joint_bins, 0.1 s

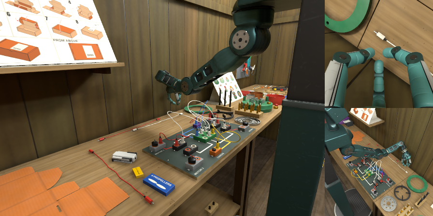R joints 10 51 53 -58 -89 -107, 622 -238 97, 0 -34 -94, 0 94 -34, 18, tips 0 -18 152, 15 9 152, -15 9 153. Torso joints 594. Base. Camera -174 690 396, 69 -68 -27, -71 -71 -3

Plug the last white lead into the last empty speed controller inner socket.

128 128 128 128 128 128 31 128 128 128 128 128 128 128 128 128 121 128 128 128
